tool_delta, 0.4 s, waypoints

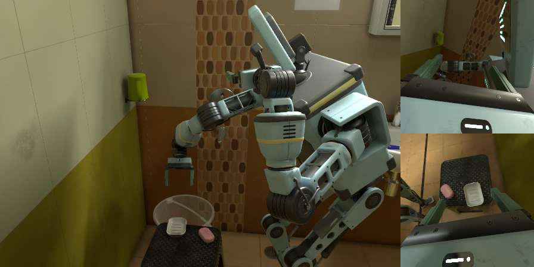R -106 840 1358, -2 71 -70, -100 1 4, 107. L 144 231 1012, -22 7 97, 97 -11 23, 110. Camera 1480, 0 39 92, 100 1 0

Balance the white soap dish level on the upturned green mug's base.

R491510571501499497500 L500500500
